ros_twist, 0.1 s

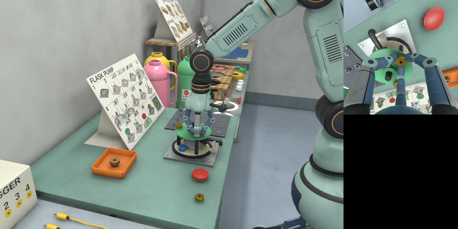R 386 38 104, 1 -1 -100, 81 59 0, 20, tips 0 -18 146, 16 8 146, -15 10 147. Base. Camera 222 915 568, 26 -87 -41, -96 -29 1

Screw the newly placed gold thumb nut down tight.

twist: {linear: {x: -0.003, y: 0.004, z: -0.002}, angular: {x: -0.01, y: -0.03, z: -2.16}}
gripper: {position: 0.005}
thumb: {thumb_x: 0.000, thumb_y: 0.000, thumb_z: 0.000}
index: {index_x: 0.000, index_y: 0.000, index_z: 0.000}
middle: {middle_x: 0.000, middle_y: 0.000, middle_z: 0.000}
cmd_vel: {linear: {x: 0.000, y: 0.000}, angular: {z: 0.00}}
